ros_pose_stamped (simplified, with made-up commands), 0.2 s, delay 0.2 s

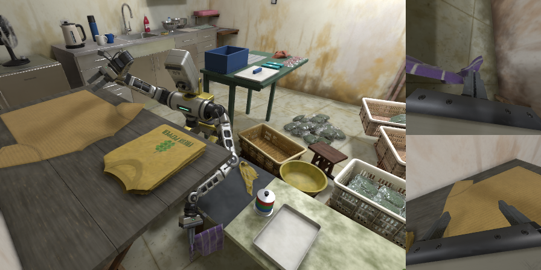R 514 -226 640, 81 -35 -46, -39 -92 1, 110. L 612 406 20, 51 34 -79, 84 -40 37, 2. Base. Camera 1019 773 1003, -68 -47 -56, -56 83 -2
right_pose: {position: {x: 0.5144, y: -0.2258, z: 0.6405}, orientation: {x: 0.838, y: -0.168, z: 0.507, w: 0.108}}
right_gripper: {position: 0.1100}
left_pose: {position: {x: 0.6115, y: 0.4062, z: 0.0199}, orientation: {x: 0.773, y: 0.546, z: 0.324, w: 0.010}}
left_gripper: {position: 0.0022}
base: {forward: 0.0000, left: 0.0000, turn_left: 0.000}

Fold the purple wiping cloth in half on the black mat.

right_pose: {position: {x: 0.5144, y: -0.2262, z: 0.6405}, orientation: {x: 0.838, y: -0.168, z: 0.507, w: 0.108}}
left_pose: {position: {x: 0.6323, y: 0.3876, z: 0.0287}, orientation: {x: 0.767, y: 0.543, z: 0.339, w: 0.047}}
left_gripper: {position: 0.0000}
